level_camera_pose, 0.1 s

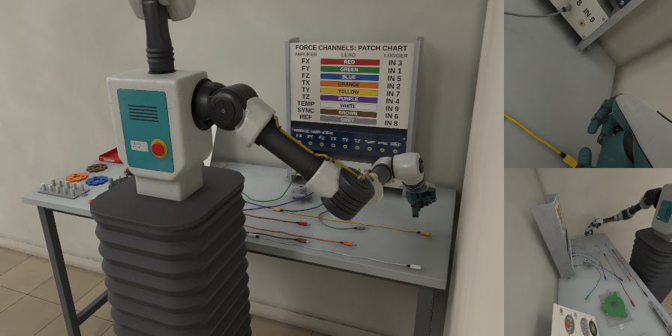R 487 672 1263, 18 98 -10, 47 0 88, 10, tips 18 30 106, 18 65 108, 6 43 75, -10 40 66, -22 39 60. Base. Camera 736, -2 36 93, 100 5 0
R622668566518598490547500588010t500500500i500500500m500500500r500500500l500500500 B500500500

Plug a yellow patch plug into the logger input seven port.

R624675563518598488550501587009r500500499l500500499
